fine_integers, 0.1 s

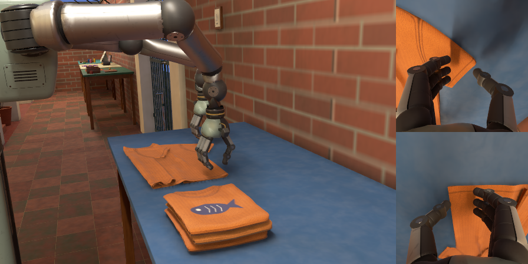R 580 -176 52, -1 1 -100, -100 -1 1, 44, tips 0 -31 145, 23 30 147, 0 30 147, -23 30 147. L 690 166 53, 0 0 -100, 100 0 0, 44, tips 0 31 145, 23 -30 147, 0 -30 147, -23 -30 147. Base. Camera 98 -1266 445, 35 91 -24, 93 -37 -4
58038,-17639,5180,22326,-22080,-171,4360,0,-3139,14479,2303,2979,14663,0,2990,14652,-2303,3008,14656,68960,16615,5304,-22207,-22185,0,4375,0,3141,14500,2303,-3008,14674,0,-3003,14655,-2303,-2996,14658,0,0,0

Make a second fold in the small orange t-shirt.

57857,-17556,4684,22326,-22077,-168,4383,0,-3162,14478,2303,2991,14657,0,3002,14647,-2303,3021,14652,68874,16659,4788,-22204,-22188,6,4397,0,3163,14498,2303,-3021,14670,0,-3016,14650,-2303,-3008,14653,0,0,0
